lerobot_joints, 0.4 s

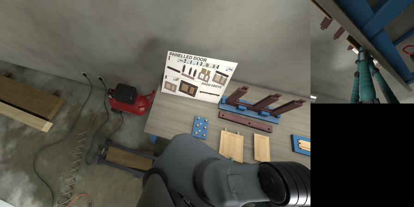R joints 52 92 131 51 -16 106 -125, 262 -158 831, 95 31 1, 1 0 -100, 13. Torso joints 901. Base. Camera -11 203 1712, 33 23 -91, 57 -82 0
{"j1.pos": 52.4, "j2.pos": 92.1, "j3.pos": 131.4, "j4.pos": 51.3, "j5.pos": -16.3, "j6.pos": 106.5, "j7.pos": -124.8, "grip.pos": 10, "t1.pos": 901.5, "forward.pos": 0.0, "left.pos": 0.0, "turn_left.pos": 0.0}

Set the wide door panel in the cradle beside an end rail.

{"j1.pos": 50.5, "j2.pos": 94.0, "j3.pos": 129.3, "j4.pos": 54.1, "j5.pos": -15.8, "j6.pos": 105.5, "j7.pos": -124.6, "grip.pos": 0, "t1.pos": 901.5, "forward.pos": 0.0, "left.pos": 0.0, "turn_left.pos": 0.0}
